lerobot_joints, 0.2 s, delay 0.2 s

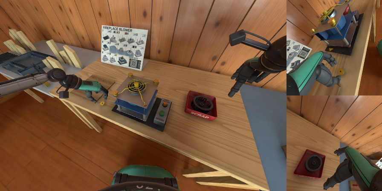R joints 117 82 -95 132 -116 94 -99, 438 -322 228, 0 0 -100, 82 -57 0, 96, tips 15 -12 123, 23 106 124, 6 106 126, -10 40 66, -22 39 60. L joints 81 78 -89 104 110 -47 -47, 474 285 52, 1 0 -100, -49 87 -1, 40, tips 15 -20 125, 24 -74 126, 6 -74 126, -10 -40 66, -21 -39 60. Torso joints 234. Base. Head 4 41. Camera 143 6 482, 66 5 -75, 7 -100 -1
{"right_j1.pos": 116.7, "right_j2.pos": 82.1, "right_j3.pos": -95.3, "right_j4.pos": 132.0, "right_j5.pos": -116.0, "right_j6.pos": 93.9, "right_j7.pos": -98.8, "right_grip.pos": 100, "right_thumb_x.pos": 15.4, "right_thumb_y.pos": -12.3, "right_thumb_z.pos": 123.0, "right_index_x.pos": 23.4, "right_index_y.pos": 106.0, "right_index_z.pos": 124.1, "right_middle_x.pos": 6.1, "right_middle_y.pos": 106.2, "right_middle_z.pos": 125.5, "right_ring_x.pos": -9.9, "right_ring_y.pos": 40.1, "right_ring_z.pos": 65.9, "right_little_x.pos": -21.5, "right_little_y.pos": 38.7, "right_little_z.pos": 59.8, "left_j1.pos": 81.4, "left_j2.pos": 78.0, "left_j3.pos": -88.6, "left_j4.pos": 104.0, "left_j5.pos": 109.7, "left_j6.pos": -47.1, "left_j7.pos": -47.1, "left_grip.pos": 41, "left_thumb_x.pos": 15.0, "left_thumb_y.pos": -19.5, "left_thumb_z.pos": 124.5, "left_index_x.pos": 23.7, "left_index_y.pos": -74.0, "left_index_z.pos": 125.6, "left_middle_x.pos": 6.3, "left_middle_y.pos": -74.4, "left_middle_z.pos": 125.5, "left_ring_x.pos": -9.9, "left_ring_y.pos": -40.4, "left_ring_z.pos": 66.1, "left_little_x.pos": -21.5, "left_little_y.pos": -38.7, "left_little_z.pos": 59.7, "t1.pos": 233.7, "forward.pos": 0.0, "left.pos": 0.0, "turn_left.pos": 0.0, "pan.pos": 4.0, "tilt.pos": 41.1}

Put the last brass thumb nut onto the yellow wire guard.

{"right_j1.pos": 116.7, "right_j2.pos": 82.1, "right_j3.pos": -95.3, "right_j4.pos": 132.0, "right_j5.pos": -116.0, "right_j6.pos": 93.8, "right_j7.pos": -98.8, "right_grip.pos": 100, "right_thumb_x.pos": 15.5, "right_thumb_y.pos": -12.4, "right_thumb_z.pos": 123.2, "right_index_x.pos": 23.4, "right_index_y.pos": 106.0, "right_index_z.pos": 124.2, "right_middle_x.pos": 6.0, "right_middle_y.pos": 106.7, "right_middle_z.pos": 125.5, "right_ring_x.pos": -9.9, "right_ring_y.pos": 40.0, "right_ring_z.pos": 65.9, "right_little_x.pos": -21.3, "right_little_y.pos": 38.6, "right_little_z.pos": 59.8, "left_j1.pos": 80.9, "left_j2.pos": 77.7, "left_j3.pos": -88.7, "left_j4.pos": 103.6, "left_j5.pos": 109.6, "left_j6.pos": -46.6, "left_j7.pos": -47.4, "left_grip.pos": 42, "left_thumb_x.pos": 14.6, "left_thumb_y.pos": -19.6, "left_thumb_z.pos": 124.6, "left_index_x.pos": 23.7, "left_index_y.pos": -74.2, "left_index_z.pos": 125.7, "left_middle_x.pos": 6.6, "left_middle_y.pos": -74.5, "left_middle_z.pos": 125.5, "left_ring_x.pos": -10.0, "left_ring_y.pos": -40.2, "left_ring_z.pos": 65.3, "left_little_x.pos": -21.3, "left_little_y.pos": -38.7, "left_little_z.pos": 59.8, "t1.pos": 233.7, "forward.pos": -0.1, "left.pos": 0.0, "turn_left.pos": 0.0, "pan.pos": 4.0, "tilt.pos": 41.0}
